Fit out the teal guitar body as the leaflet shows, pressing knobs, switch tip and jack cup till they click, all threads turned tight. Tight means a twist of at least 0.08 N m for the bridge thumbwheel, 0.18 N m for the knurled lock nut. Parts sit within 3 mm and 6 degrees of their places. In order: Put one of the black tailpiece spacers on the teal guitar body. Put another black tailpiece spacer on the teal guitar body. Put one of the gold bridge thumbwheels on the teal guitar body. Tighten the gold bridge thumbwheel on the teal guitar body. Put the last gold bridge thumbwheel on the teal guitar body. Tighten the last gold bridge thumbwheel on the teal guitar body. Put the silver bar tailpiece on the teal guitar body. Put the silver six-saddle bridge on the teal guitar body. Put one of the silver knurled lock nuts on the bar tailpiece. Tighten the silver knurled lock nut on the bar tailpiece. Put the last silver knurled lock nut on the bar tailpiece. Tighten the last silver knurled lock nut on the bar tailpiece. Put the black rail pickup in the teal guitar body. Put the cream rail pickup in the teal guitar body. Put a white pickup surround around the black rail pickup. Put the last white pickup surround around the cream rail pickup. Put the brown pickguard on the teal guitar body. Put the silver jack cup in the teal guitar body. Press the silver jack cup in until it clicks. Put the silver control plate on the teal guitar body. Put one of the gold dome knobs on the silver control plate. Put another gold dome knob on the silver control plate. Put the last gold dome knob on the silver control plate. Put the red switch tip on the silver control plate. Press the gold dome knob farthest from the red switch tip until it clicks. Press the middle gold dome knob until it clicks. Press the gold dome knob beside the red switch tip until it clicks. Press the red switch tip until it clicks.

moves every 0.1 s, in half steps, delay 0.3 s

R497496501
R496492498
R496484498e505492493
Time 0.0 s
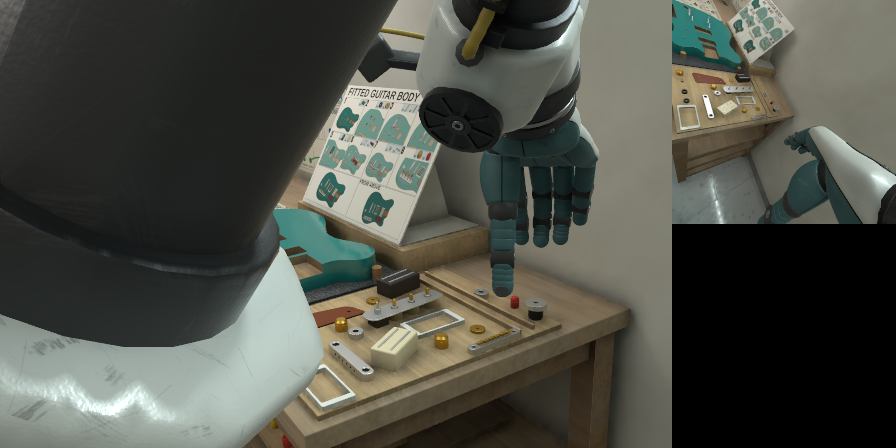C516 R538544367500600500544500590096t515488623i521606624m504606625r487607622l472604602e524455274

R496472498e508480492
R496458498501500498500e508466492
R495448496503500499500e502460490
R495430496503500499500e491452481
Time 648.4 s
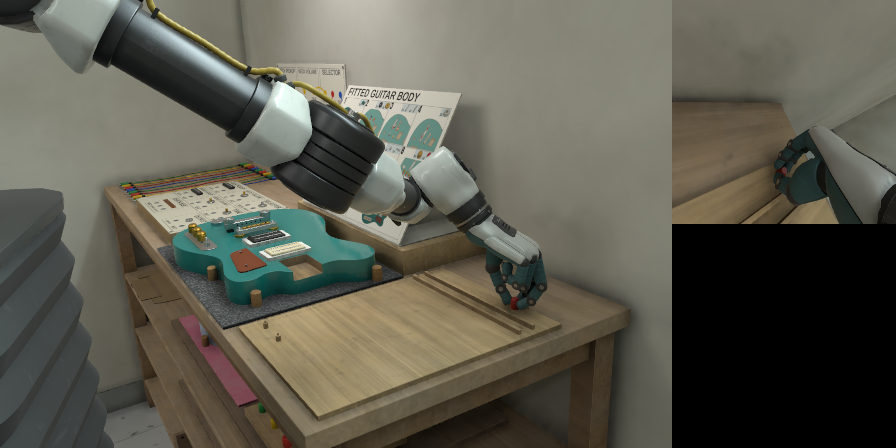C516 R565600465500600500593500462004t516539623i523556625m506560625r490542557l479541552e497528408

Rt500508497i499496499m500494498l500500499
Rt500506498i499497499m500495498r500500499
R496486500
R495466502
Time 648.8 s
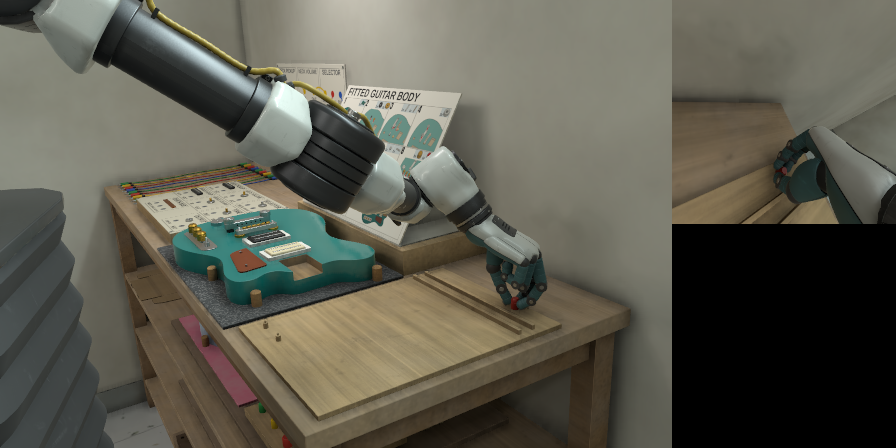C516 R565600465500600500593500462004t516540623i524556625m506561625r490543556l478542552e497528408

R479448513500496500500
R454436526500488500500
R424440539500482500500
R404452545500478500500t500508497i499497499
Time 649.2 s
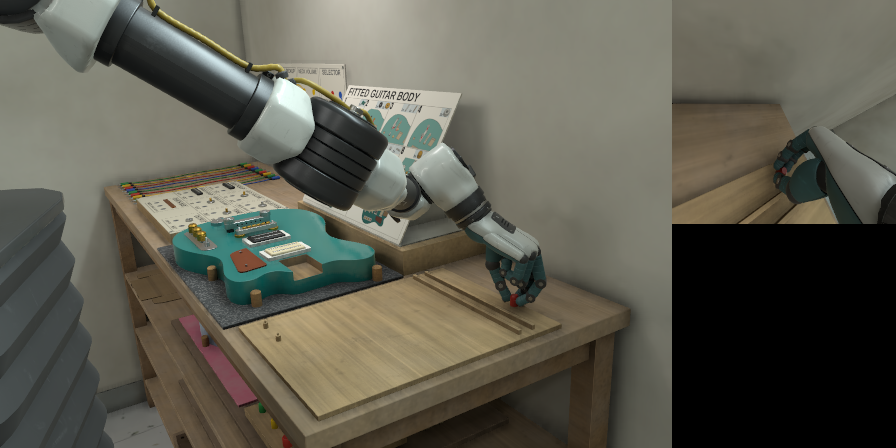C516 R565597465500600500593500462004t516539623i523555625m506561625r490543556l478542551e499526407

R398466549499478502500t500509497i499496499m500494498
R394472552499478502500t500511496i499495498m500493497
R395478554500476500500t500510496
R395484554500476500500t500511496
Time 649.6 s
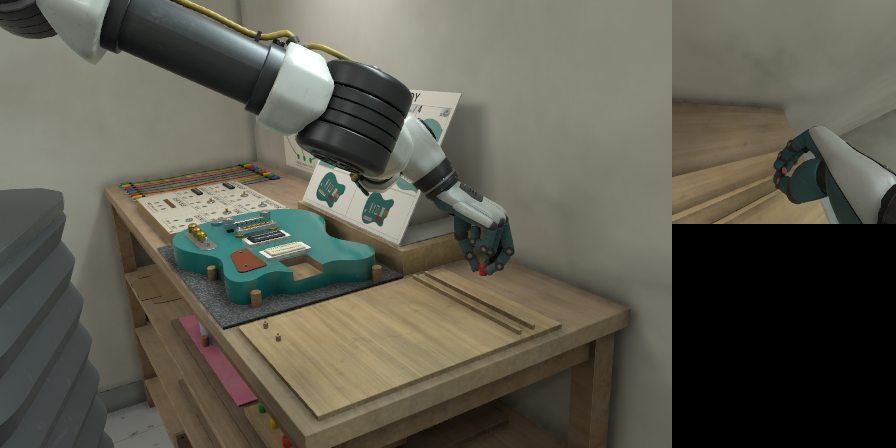C516 R549585473501600500597499475003t516539623i523556625m506561625r490543556l478542551e505518402

R395486554500476500500
R395488554500476500500
R396490553500478500500
R393492554500478500500
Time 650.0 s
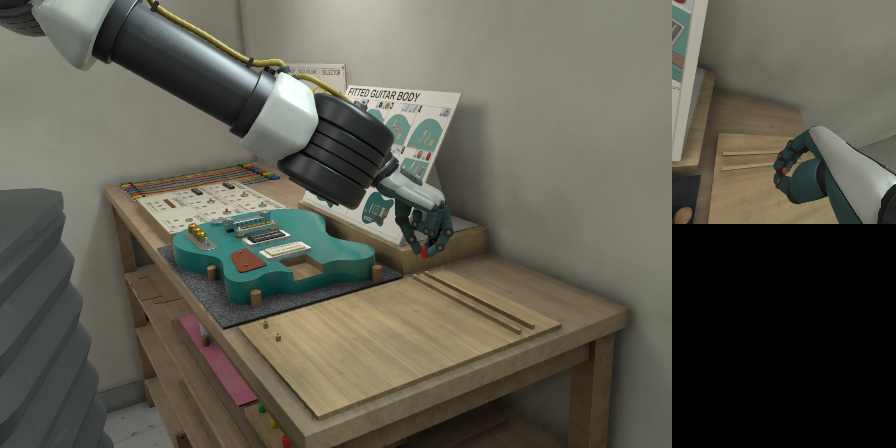C516 R530582483500600500599499489003t515540623i523555624m507561625r490543556l478542551e498528404

R396492553500476500500t500506498i500498500m499495498
R396494553500476500500t500507498m499494498
R396494553500476500500t500506498
R396496553500476500500t500507498
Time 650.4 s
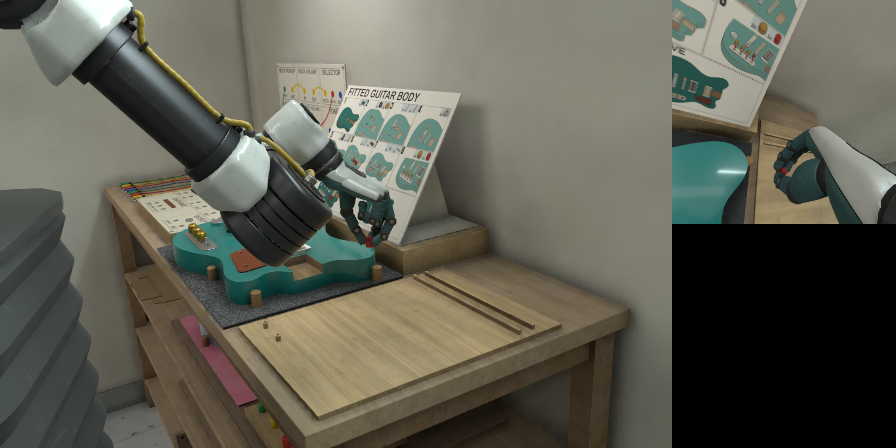C516 R508580494500600500600500506003t515540623i523555624m507561625r490543556l478542551e480544412

R396496553502476501500
R394498552502476501500
R396498553500476500500
R396498553500478500500
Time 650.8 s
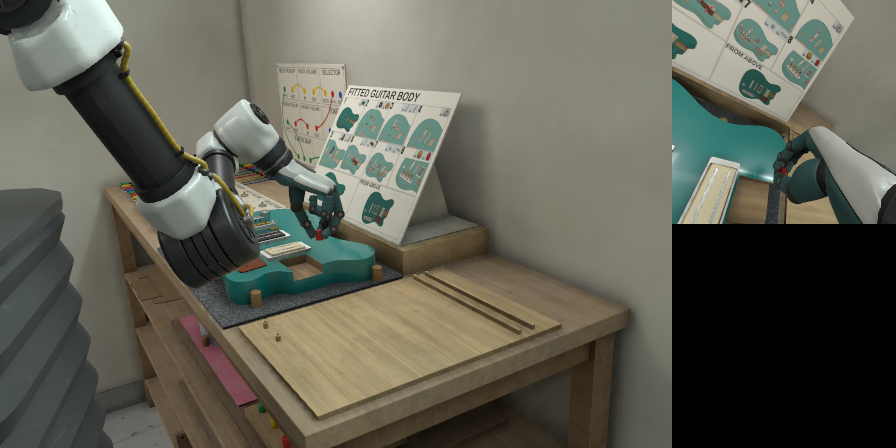C516 R486579505501600499597500523003t516539623i524555625m506560625r490543556l478542551e458553421

R396498553502478501500
R397500551502476501500
R395500550500476500500
R398502549500476500500
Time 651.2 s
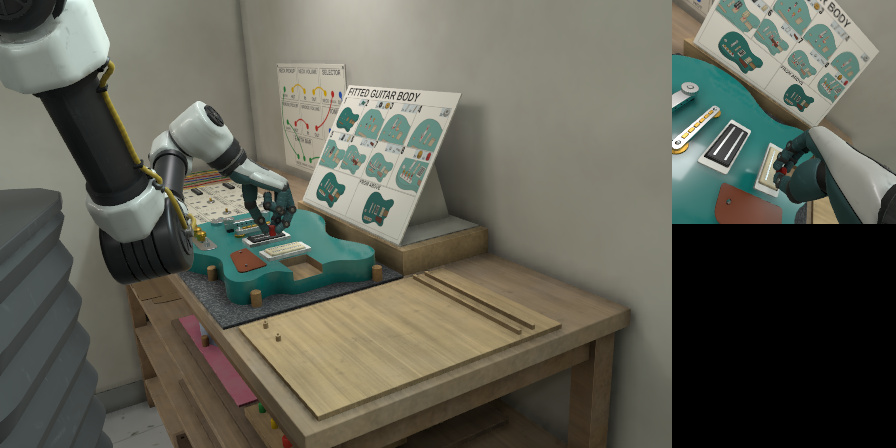C516 R464579516500600499592500539003t516539624i524555625m506560625r490543556l478542551e437554429

R409504543502480501500
R426508535502484501500
R454508521500490500500
R478502510
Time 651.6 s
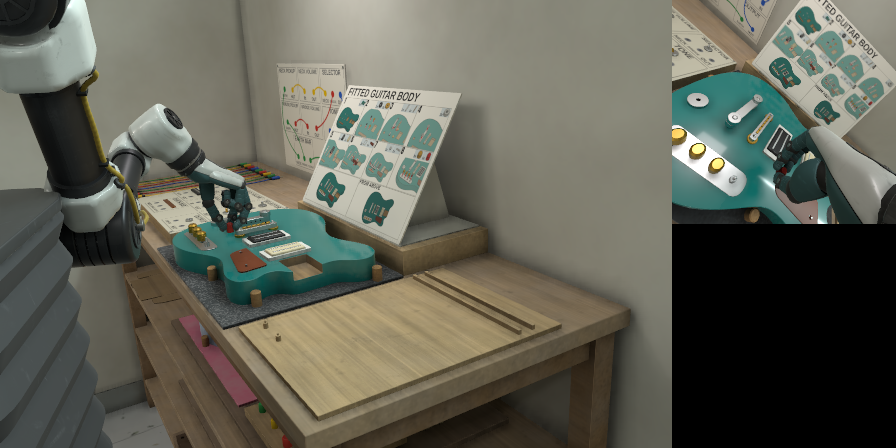C516 R440580528501600499583500556003t516539624i524555625m506560625r490543556l478542551e418549436

hold
R499496497502500501500
hold
hold
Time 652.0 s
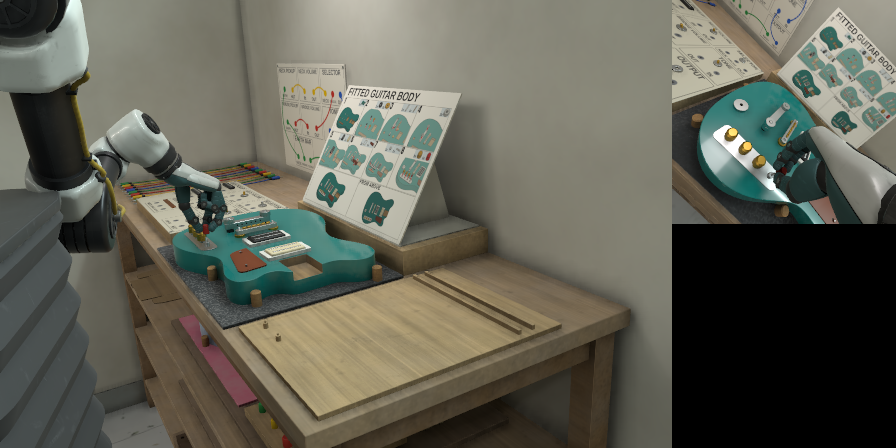C516 R432582532501600499579500561003t516539624i524555625m506560625r490543556l478542551e414548438

hold
hold
hold
hold
hold
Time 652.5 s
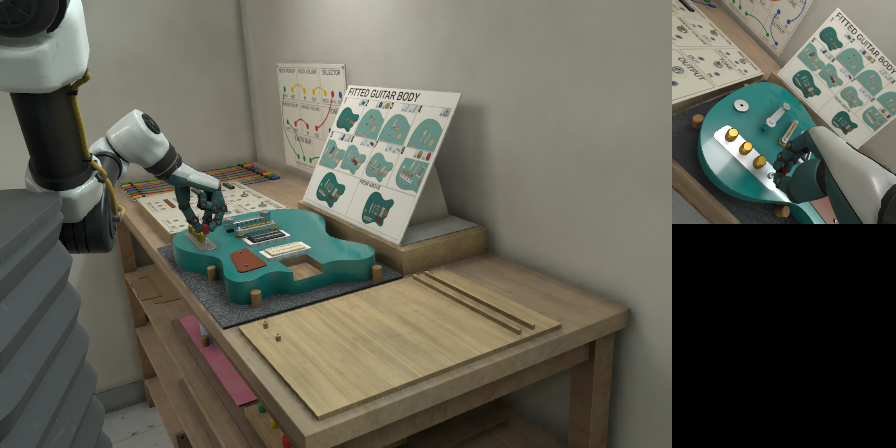C516 R432582532500600500579500561003t516539624i524555625m506560625r490543556l478542551e414548438

hold
R502498496
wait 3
R496502498503500503500
R496506498507500505500
R498504499507500505500
R498498499504500502500
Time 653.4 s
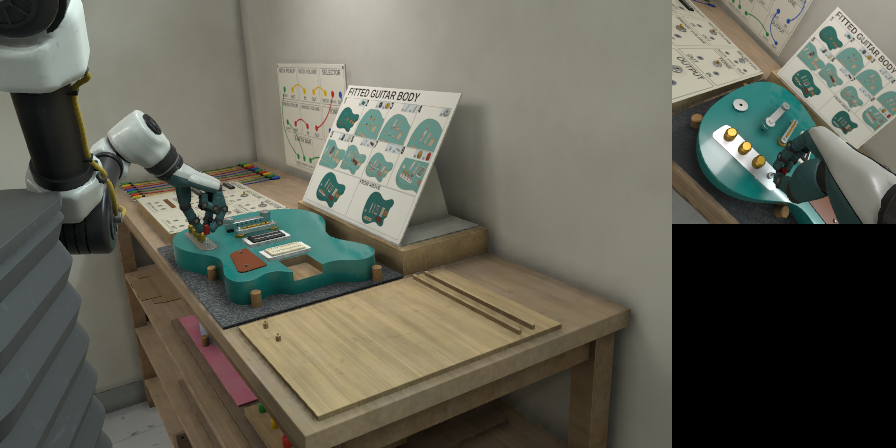C516 R432582532500600500579500561003t516539624i524555625m506560625r490543556l478542551e415548437

hold
hold
hold
hold
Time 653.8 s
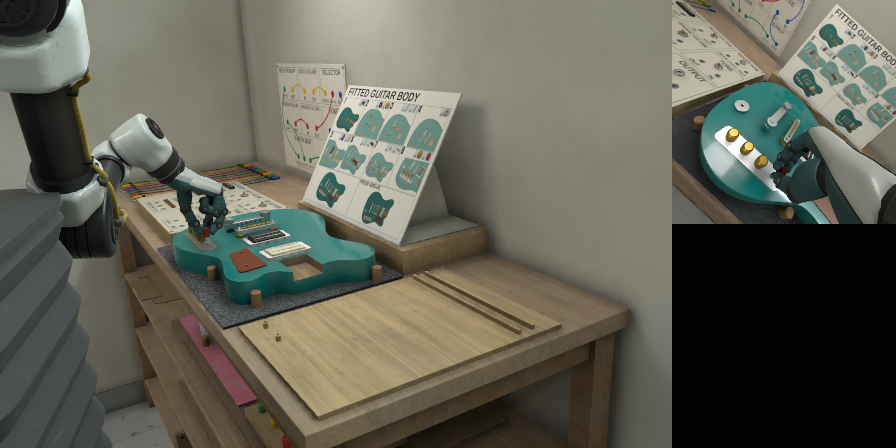C516 R432583532497600503579500561003t516539624i524555625m506560625r490543556l478542551e415549436

hold
Rt499507497i499497498m500495498
hold
hold
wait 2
